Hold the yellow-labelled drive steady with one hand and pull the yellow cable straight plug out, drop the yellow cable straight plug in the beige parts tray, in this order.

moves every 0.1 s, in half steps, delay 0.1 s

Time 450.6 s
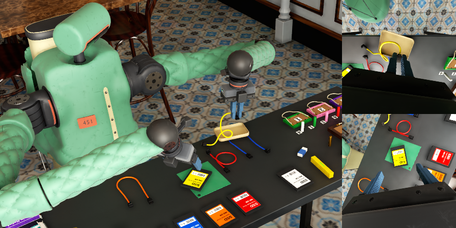C533 R497746557523585547590500456090e367722490 L544761635494600501595506529013e581753746

L496544502502486499500e492506517
L498534501500490500500e492500512
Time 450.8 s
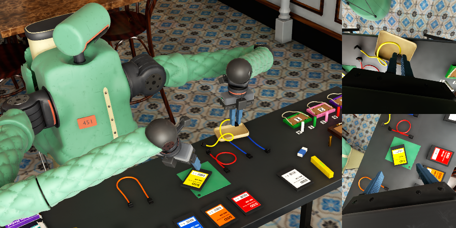C533 R497745556523585547590500456090e366722490 L544768636494600502593505536013e580757748

L498520501500494500500e497496512
L498512501500496500500e499490507
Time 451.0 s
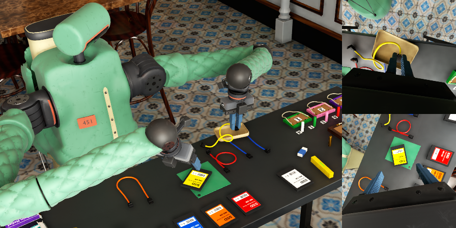C533 R497746556523585547590500456090e367722490 L544773636494600502592505540013e579758750

L498504501e500486506
Le501488502
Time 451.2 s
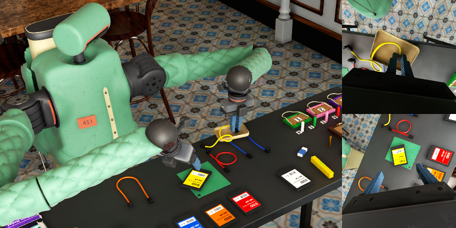C533 R497746556523585547590500456090e367722490 L544774636494600502591505541013e579758750

hold
hold
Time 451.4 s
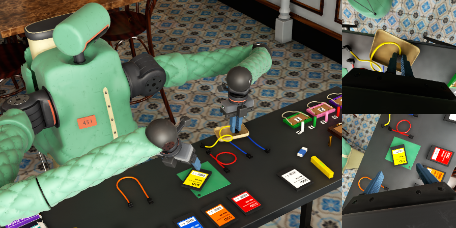C533 R497746556523585547590500456090e367722490 L544774636494600502591505541013e578757750

L496496502500500500515
hold
